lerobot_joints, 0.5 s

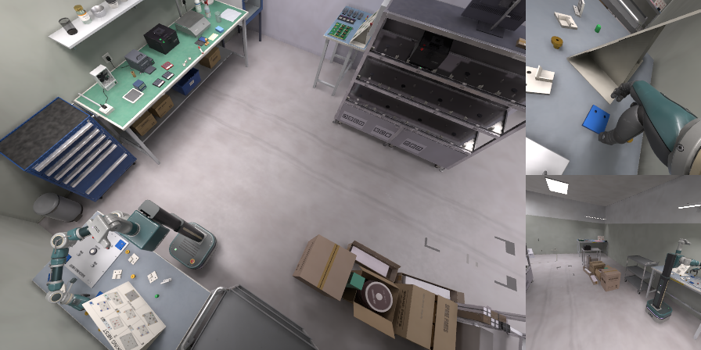R joints 86 41 -101 75 128 -62 -76, 575 -114 925, 0 0 -100, -10 99 0, 76, tips 15 1 124, 24 92 125, 6 92 125, -10 40 66, -21 39 60. Torso joints 721. Base. Camera -134 765 2585, -36 -21 -91, -52 85 1
{"j1.pos": 86.3, "j2.pos": 40.8, "j3.pos": -101.5, "j4.pos": 74.8, "j5.pos": 127.8, "j6.pos": -61.7, "j7.pos": -75.7, "grip.pos": 79, "thumb_x.pos": 15.2, "thumb_y.pos": 1.3, "thumb_z.pos": 124.4, "index_x.pos": 23.9, "index_y.pos": 92.0, "index_z.pos": 125.3, "middle_x.pos": 6.4, "middle_y.pos": 92.5, "middle_z.pos": 125.2, "ring_x.pos": -9.8, "ring_y.pos": 39.9, "ring_z.pos": 66.1, "little_x.pos": -21.0, "little_y.pos": 38.8, "little_z.pos": 60.1, "t1.pos": 721.3, "forward.pos": 0.0, "left.pos": 0.0, "turn_left.pos": 0.0}

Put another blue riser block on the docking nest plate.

{"j1.pos": 81.0, "j2.pos": 38.9, "j3.pos": -102.4, "j4.pos": 70.7, "j5.pos": 128.1, "j6.pos": -58.5, "j7.pos": -80.6, "grip.pos": 79, "thumb_x.pos": 15.2, "thumb_y.pos": 1.4, "thumb_z.pos": 124.5, "index_x.pos": 23.9, "index_y.pos": 91.9, "index_z.pos": 125.3, "middle_x.pos": 6.5, "middle_y.pos": 92.3, "middle_z.pos": 125.2, "ring_x.pos": -9.9, "ring_y.pos": 40.0, "ring_z.pos": 66.2, "little_x.pos": -20.7, "little_y.pos": 38.7, "little_z.pos": 60.0, "t1.pos": 721.6, "forward.pos": -0.1, "left.pos": 0.1, "turn_left.pos": 0.0}
